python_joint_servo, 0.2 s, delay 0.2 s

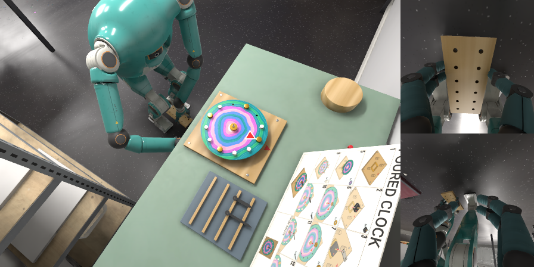R joints 71 53 -71 82 -94 65 -37, 370 -197 310, -41 21 -89, -28 -96 -9, 34, tips 0 -26 146, 12 25 147, -12 25 147. L joints 64 2 -112 44 -137 41 6, 175 -1 111, -9 1 -100, -2 -100 -1, 73, tips 0 45 145, 12 -45 146, -12 -45 146. Torso joints 197. Base. Camera 910 -452 1594, -34 27 -90, 76 64 -10
right.servo_j([1.234, 0.927, -1.240, 1.428, -1.641, 1.137, -0.639])
right.gripper.move(0.034)
right.move_thumb(0.000, -0.026, 0.146)
right.move_index(0.012, 0.025, 0.147)
right.move_middle(-0.012, 0.025, 0.147)
left.servo_j([1.124, 0.029, -1.954, 0.769, -2.386, 0.714, 0.098])
left.gripper.move(0.073)
left.move_thumb(0.000, 0.045, 0.145)
left.move_index(0.012, -0.045, 0.146)
left.move_middle(-0.012, -0.045, 0.146)
torso.move(0.197)
base.move(0.000, 0.000, 0.000)

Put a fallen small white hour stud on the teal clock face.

right.move_thumb(0.000, -0.027, 0.146)
right.move_middle(-0.012, 0.026, 0.147)
left.servo_j([1.129, 0.042, -1.949, 0.786, -2.389, 0.717, 0.111])
left.gripper.move(0.058)
left.move_thumb(0.000, 0.003, 0.133)
left.move_index(0.012, -0.010, 0.140)
left.move_middle(-0.012, -0.010, 0.139)
